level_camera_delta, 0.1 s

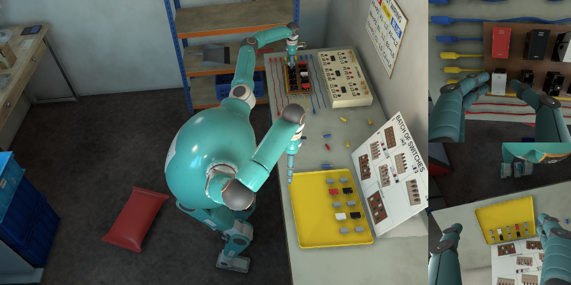R 150 1035 813, 0 100 0, 18 0 98, 126, tips 0 -75 146, 12 74 147, -12 74 147. L 296 1320 1770, 2 100 5, -6 5 -100, 35, tips 0 26 145, 12 -25 147, -12 -25 147. Base. Camera 2188, -9 74 67, 99 12 0

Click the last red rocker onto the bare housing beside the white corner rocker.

L500496500500500500501t500499500i500499500m500500500
